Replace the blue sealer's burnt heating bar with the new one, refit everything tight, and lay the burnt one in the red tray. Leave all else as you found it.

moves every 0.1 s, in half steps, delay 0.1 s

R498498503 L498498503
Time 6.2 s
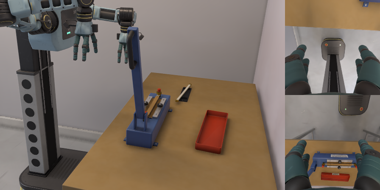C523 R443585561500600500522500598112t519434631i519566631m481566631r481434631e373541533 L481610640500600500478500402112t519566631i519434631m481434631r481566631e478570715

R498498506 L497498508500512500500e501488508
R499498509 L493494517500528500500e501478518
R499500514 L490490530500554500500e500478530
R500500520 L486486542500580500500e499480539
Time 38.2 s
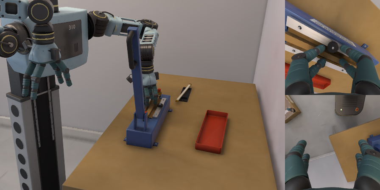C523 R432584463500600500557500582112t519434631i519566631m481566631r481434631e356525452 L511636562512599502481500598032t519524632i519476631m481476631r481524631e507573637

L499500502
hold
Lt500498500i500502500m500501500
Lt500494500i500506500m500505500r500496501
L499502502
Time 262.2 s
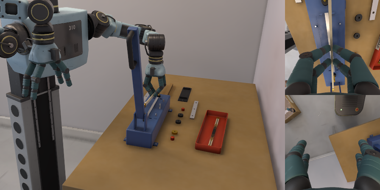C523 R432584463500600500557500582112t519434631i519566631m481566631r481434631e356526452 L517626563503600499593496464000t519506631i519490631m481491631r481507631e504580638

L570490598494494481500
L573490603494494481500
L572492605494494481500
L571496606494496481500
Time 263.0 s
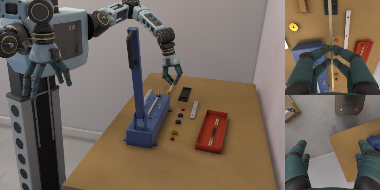C523 R432584463500600500557500582112t519434631i519566631m481566631r481434631e356526452 L541625597524597492592474470000t519506631i519490631m481491631r481507631e484549660

L558512614493496475500
L558514614494496478500
L556518610494498478500
L552524605495498476500
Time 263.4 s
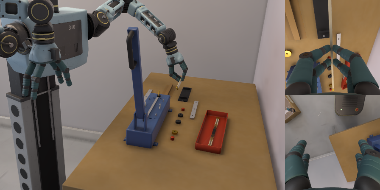C523 R432584463500600500557500582112t519434631i519566631m481566631r481434631e356525452 L553628619539591488588459474000t519506631i519490631m481491631r481507631e476541662

L541540597495496476500
L529554586495496476500
L519566569495496479500
L513570554496498485500
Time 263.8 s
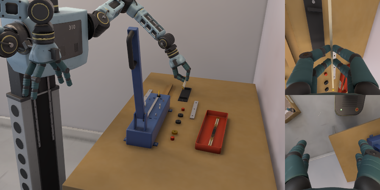C523 R432584463500600500557500582112t519434631i519566631m481566631r481434631e356525452 L561636636552584486581446477000t519506631i519490631m481491631r481507631e474542663

L505572534497498490500
L503568517
L499556504
L500542500
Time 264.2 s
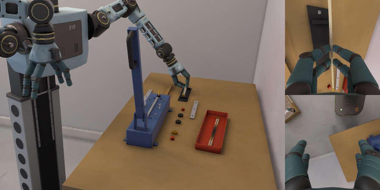C523 R432584463500600500557500582112t519434631i519566631m481566631r481434631e356525452 L562648642557581485578441479000t519506631i519490631m481491631r481507631e478547662

L498528499
L498518499
L498510499t500491497i500514494r500487494
hold
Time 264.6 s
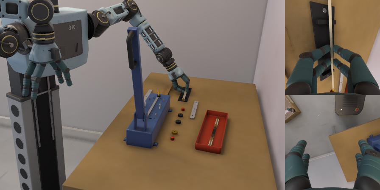C523 R432584463500600500557500582112t519434631i519566631m481566631r481434631e356525452 L562653642557581485578441479000t519506631i519490631m481491631r481507631e480552662

L497500500
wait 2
Lt500495498i500507497m500507497r500494497
Lt500500499i500499500m500501500r500501500
Lt500502500i500498500m500498500r500502500
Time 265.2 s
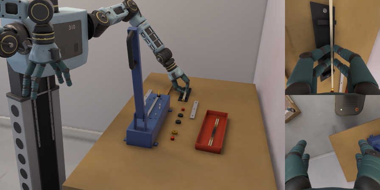C523 R432584463500600500557500582112t519434631i519566631m481566631r481434631e356525452 L562653642557581485578441479000t519506632i519490631m481491631r481507631e480553662

Lt500504500i500496500m500496500r500504500
Lt500512500i500490500m500490500r500510500
Lt500517499i500487500m500486500r500514500
Lt500512499i500492500m500490500r500510500
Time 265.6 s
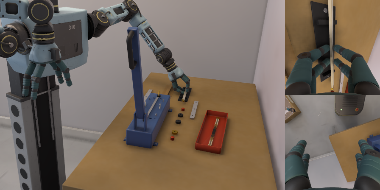C523 R432584463500600500557500582112t519434631i519566631m481566631r481434631e356525452 L562654642557581485578442479010t519512632i519485631m481486632r481512631e480553662

Lt500504499m500494499
Lm500495500
Lm500495500
hold
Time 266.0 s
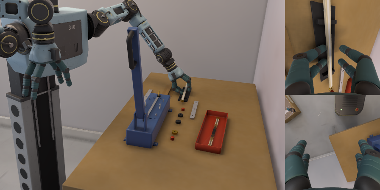C523 R432584463500600500557500582112t519434631i519566631m481566631r481434631e356525452 L562653642557581485578441479027t519522631i519479631m481479630r481522631e480553662

Li500497500m500495501
L497498500500500503500m500495501
L499498502503500510500m500494501
L500498503506500519500i500497501
L502496501509500529500
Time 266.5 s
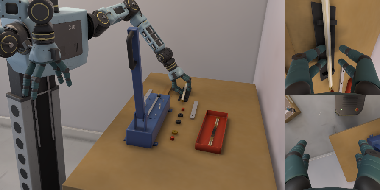C523 R432584463500600500557500582112t519434631i519566631m481566631r481434631e356525452 L562653642554583486580444479029t519522631i519478631m481477630r481522631e481552662

L501494498510500534500m500495501
L500494497510500537500
L500492497509500539500i500501500m500501501
L501488498510500540500i500502500m500504500
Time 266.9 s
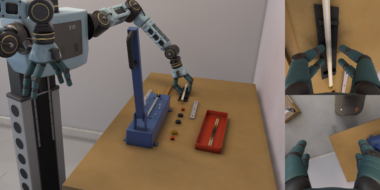C523 R432584463500600500557500583112t519434631i519566631m481566631r481434631e356525452 L562653642538592490589461476030t519522631i519476631m481473631r481522631e484553660

L503480500512500538500m500505500
L503474502512500538500
L505466514510500534500
L509460529509500529500
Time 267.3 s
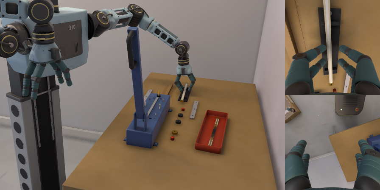C523 R432584463500600500557500582112t519434631i519566631m481566631r481434631e356525452 L563650642513599497596487474028t519522631i519478631m481477631r481522631e489559658

L512456548506500522500
L516452566
L518456573
L516460569
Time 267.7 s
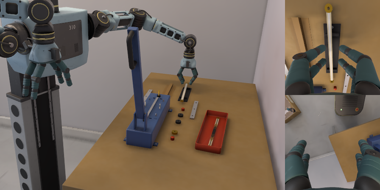C523 R432584463500600500557500583112t519434631i519566631m481566631r481434631e356525452 L565642651500600500597500474028t519522631i519478631m481478631r481522631e492563655

L512472551
L504484528
hold
hold
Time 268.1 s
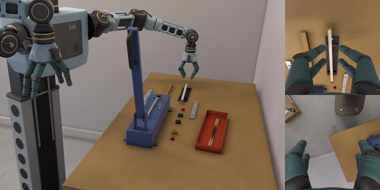C523 R432584463500600500557500582112t519434631i519566631m481566631r481434631e356525452 L567638659500600500597500474028t519522631i519478631m481478631r481522631e493563654

hold
hold
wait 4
L491508481
L484520461500498500500
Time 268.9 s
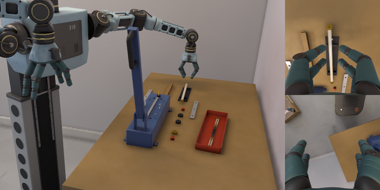C523 R432584463500600500557500582112t519434631i519566631m481566631r481434631e356525452 L567638659500600500597500474028t519522631i519478631m481478631r481522631e493563655

L476534438
L471542424500496500500
L473546426500496500500
L474546437
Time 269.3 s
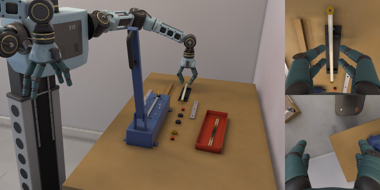C523 R432584463500600500557500582112t519434631i519566631m481566631r481434631e356525452 L564644649500600501597500476028t519522631i519478631m481478631r481522631e492562655

L484542458
L489538477
L496530492
L497522498
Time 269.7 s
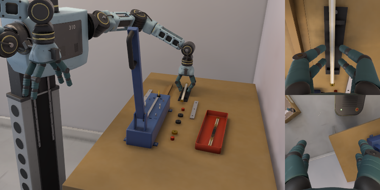C523 R432584463500600500557500582112t519434631i519566631m481566631r481434631e356525452 L561652642500600501597500477028t519522631i519478631m481478631r481522631e493564655

L497512500
hold
hold
L497498500500498500500
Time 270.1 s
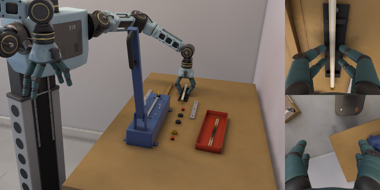C523 R432584463500600500557500583112t519434631i519566631m481566631r481434631e356525452 L561655642500600500597500477028t519522631i519478631m481478631r481522631e493566654

hold
hold
Lt500495500i500506500m500506500r500495500
hold
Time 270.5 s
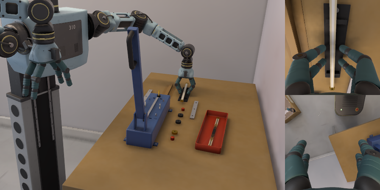C523 R432584463500600500557500582112t519434631i519566631m481566631r481434631e356525452 L561655642500600500597500478028t519522631i519478631m481478631r481522631e493566654

L498500499t500495500i500506500m500506500r500495500
Lt500495500i500506500m500506500r500495500
Lt500495500i500506500m500506500r500495500
Lt500495500i500506500m500506500r500495500
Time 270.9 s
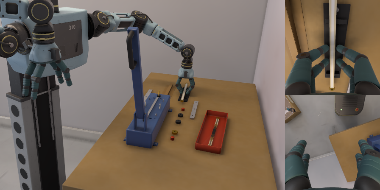C523 R432584463500600500557500582112t519434631i519566631m481566631r481434631e356525452 L561655642500600500597500478013t519515631i519485631m481485631r481516631e494566654

Lt500495500r500495500
Lt500498499i500505498m500505498r500496499
Lt500494497i500511495m500511495r500490496
Lt500491495i500517491m500516491r500485492
Lt500490495m500516492r500485492
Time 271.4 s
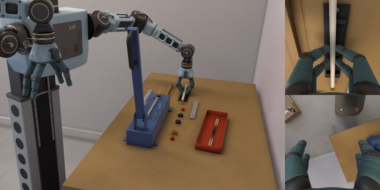C523 R432584463500600500557500582112t519434631i519566631m481566631r481434631e356525452 L561655642500600500597500478007t519512631i519489631m481489631r481513631e494566654

Li500515493m500515493r500485493
Lt500491496
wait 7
L497488500
L497474500
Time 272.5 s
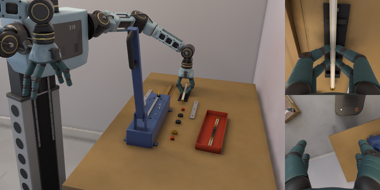C523 R432584463500600500557500582112t519434631i519566631m481566631r481434631e356525452 L561655642500600500597500478006t519512630i519489631m481490631r481512630e494566654

L497448500
L498426499
L493406492
L487396483
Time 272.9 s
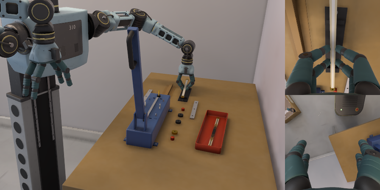C523 R432584463500600500557500582112t519434631i519566631m481566631r481434631e356525452 L561648642500600500597500478006t519512630i519489631m481490631r481512630e492563656

L477398463500502500500
L466408445
L454434424
L445456410
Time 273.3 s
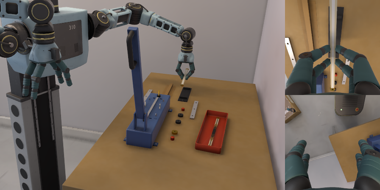C523 R432584463500600500557500582112t519434631i519566631m481566631r481434631e356525452 L558631636501600501597500477006t519512630i519489631m481490631r481512630e487555658

L440478399
L436490394499502502500
L436498391
L434500390499502502500
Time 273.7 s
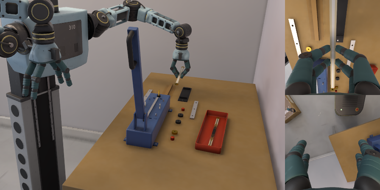C523 R432584463500600500557500582112t519434631i519566631m481566631r481434631e356525452 L549625620501600501597499476006t519512630i519489631m481490631r481512630e486552659

L434500390
L435500393499502502500
L436500391
L436500391
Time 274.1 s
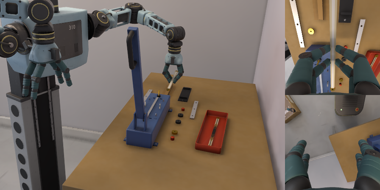C523 R432584463500600500557500582112t519434631i519566631m481566631r481434631e356525452 L539625603501600501597500476006t519512630i519489631m481490631r481512630e489556657

L436498391
L435498393500502500500
L435500393
L436502394e550572425
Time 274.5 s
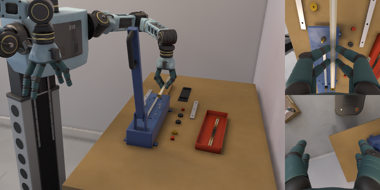C523 R432584463500600500557500582112t519434631i519566631m481566631r481434631e356525452 L527625581500600501597500475006t519512630i519489631m481490631r481512630e497567651

L439506401e544564423
L448512412497502500500e535552429
L462520437
L476526462
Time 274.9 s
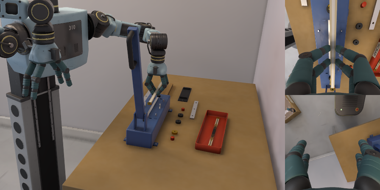C523 R432584463500600500557500582112t519434631i519566631m481566631r481434631e356525452 L517626564501600502597500474006t519512630i519489631m481490631r481512630e505579638

L486526485
L495520496500500500500
L497512500
hold
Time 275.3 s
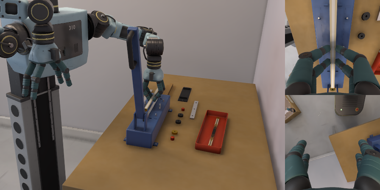C523 R432584463500600500557500583112t519434631i519566631m481566631r481434631e356526452 L514630558500600501596500473006t519512630i519489631m481490631r481512630e506582634

hold
hold
L499500502
L500504503
hold
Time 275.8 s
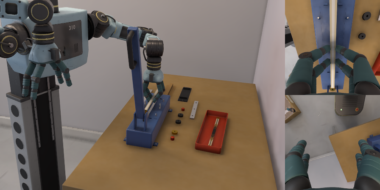C523 R432584463500600500557500582112t519434631i519566631m481566631r481434631e356526452 L514631558500600501596500473006t519512630i519489631m481490631r481512630e506583634

hold
hold
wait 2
L497498500500498500500
L497500500
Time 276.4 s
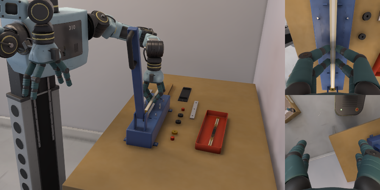C523 R432584463500600500557500582112t519434631i519566631m481566631r481434631e356526452 L514632559500600501596500473006t519512630i519489631m481490631r481512630e506583634

L499504502
L499508502
L499508502
L499508502
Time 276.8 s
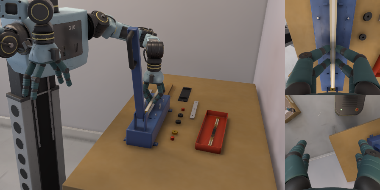C523 R432584463500600500557500582112t519434631i519566631m481566631r481434631e356526452 L514633559500600501597500474006t519512630i519489631m481490631r481512630e506583634

L499508502
L499510502
L497510500
L497510500
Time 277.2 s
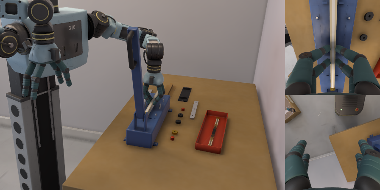C523 R432584463500600500557500582112t519434631i519566631m481566631r481434631e356526452 L514635559500600501597500474006t519512630i519490631m481490631r481512630e505583634

L497510500
L499510502
L499510502
L499508502
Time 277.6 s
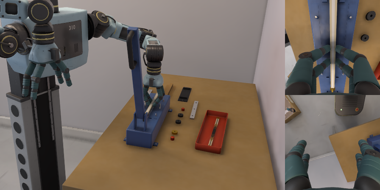C523 R432584463500600500557500582112t519434631i519566631m481566631r481434631e356526452 L514637559500600501597500474006t519512630i519489631m481490631r481512630e505584634

L499508502
L499508502
L499510502
hold
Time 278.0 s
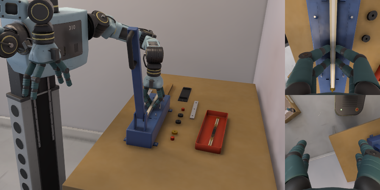C523 R432584463500600500557500582112t519434631i519566631m481566631r481434631e356526452 L514638559500600501597500474006t519512630i519489631m481490631r481512630e505585634

L497504500
hold
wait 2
Lt500496499i500508497m500507497r500492497
Lt500499500i500499500m500499500r500499500
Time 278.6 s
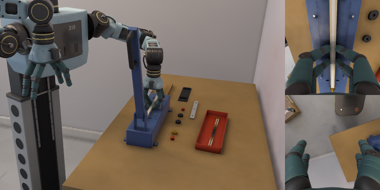C523 R432584463500600500557500582112t519434631i519566631m481566631r481434631e356526452 L514639559500600501597500474006t519512630i519489631m481490631r481512630e505585634

Lt500502500i500498500m500498500r500502500
Lt500504500i500496500m500496500r500504500
Lt500507500i500493500m500493500r500507500
Li500493500m500493500
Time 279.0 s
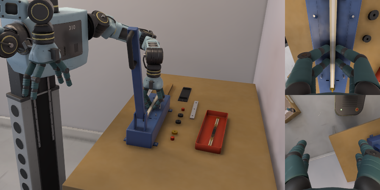C523 R432584463500600500557500582112t519434631i519566631m481566631r481434631e356526452 L514639559500600501597500474012t519515630i519487631m481487631r481514631e505585634

hold
hold
hold
hold
hold
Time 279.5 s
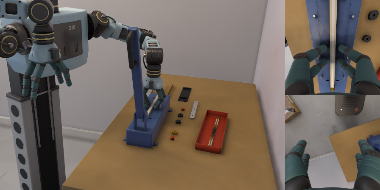C523 R432584463500600500557500582112t519434631i519566631m481566631r481434631e356526452 L514639559500600501597500474024t519520631i519480631m481480631r481520631e505585634

hold
hold
hold
L500500503
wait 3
L498488503t500504500i500496500m500496500r500504500
L498474506
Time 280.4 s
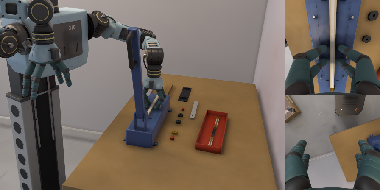C523 R432584463500600500557500582112t519434631i519566631m481566631r481434631e356526452 L514639559500600501597500474024t519520631i519480631m481480631r481520631e505585634

L500454517497500500500
L501440536m500498500r500502500
L504434565497500500500
L507440592496500502500
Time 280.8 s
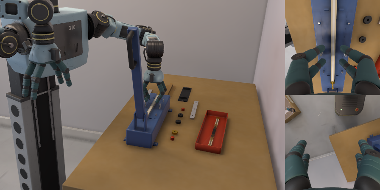C523 R432584463500600500557500582112t519434631i519566631m481566631r481434631e356526452 L514631563500600500597500474032t519524631i519476631m481476631r481524631e504581637

L508458615494500501500
L508476628493500502500
L510490636
L510500636496500502500e392372560
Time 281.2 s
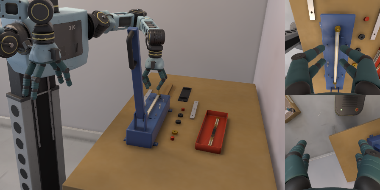C523 R432584463500600500557500583112t519434631i519566631m481566631r481434631e356526452 L516625582499600496597500474032t519524631i519476631m481475631r481525631e494563654

L510514631496500502500
L509534623494500501500
L507562602494500501500
L505586581
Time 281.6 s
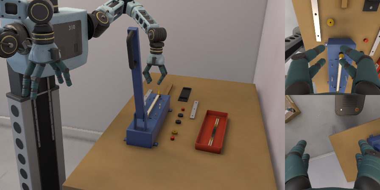C523 R432584463500600500557500582112t519434631i519566631m481566631r481434631e356526452 L518628604498600493597500474032t519524631i519476631m481475631r481525631e476543662

L502602551499500502500
L500604527
L499588509
L499562502
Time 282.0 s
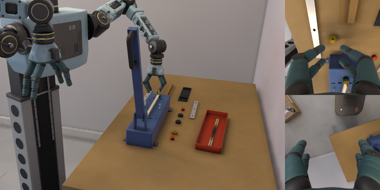C523 R432584463500600500557500582112t519434631i519566631m481566631r481434631e356526452 L518646613497600491597501474032t519524631i519476631m481475631r481525631e477543662

L497534500
hold
hold
hold
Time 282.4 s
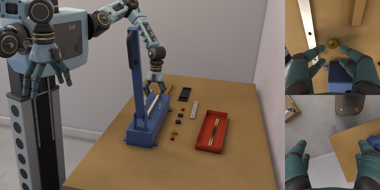C523 R432584463500600500557500583112t519434631i519566631m481566631r481434631e356526452 L518652613497600491597500474032t519524631i519476631m481475631r481525631e481547661

hold
L500506500
L500514500
L498522499
L498522499
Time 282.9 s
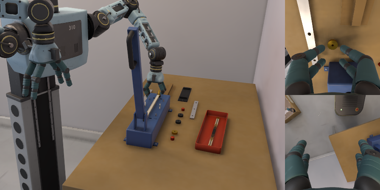C523 R432584463500600500557500582112t519434631i519566631m481566631r481434631e356525452 L518653613497600492597500474032t519524631i519476631m481475631r481525631e481548661

L497514500
hold
L497500500
hold
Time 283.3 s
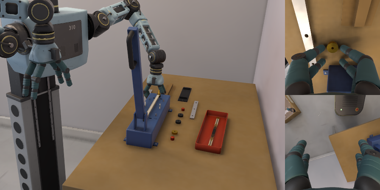C523 R432584463500600500557500582112t519434631i519566631m481566631r481434631e356525452 L518656613497600492597500474032t519524631i519476631m481475631r481525631e483550661

hold
Lt500491500i500505500m500505500r500495500
hold
Lt500496500i500505500m500505500r500495500
Lt500501500i500501500m500505500r500495500
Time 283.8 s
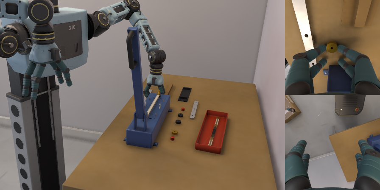C523 R432584463500600500557500582112t519434631i519566631m481566631r481434631e356525452 L518656613497600492597500474023t519518631i519479631m481479631r481521631e483550661

Lm500505500r500495500
Lt500497499i500504499m500502499r500498499
Lt500494498i500509497m500506497r500494497
Lt500495499i500507498m500503499r500497499
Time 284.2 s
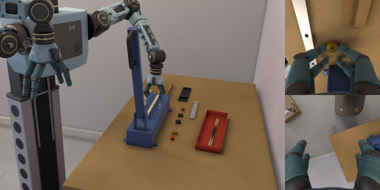C523 R432584463500600500557500582112t519434631i519566631m481566631r481434631e356525452 L518656613497600492597500474022t519518631i519480631m481484631r481516630e483550661

Li500507498m500502499
Lm500501500
Li500507498r500499500
hold
Li500508498m500501500
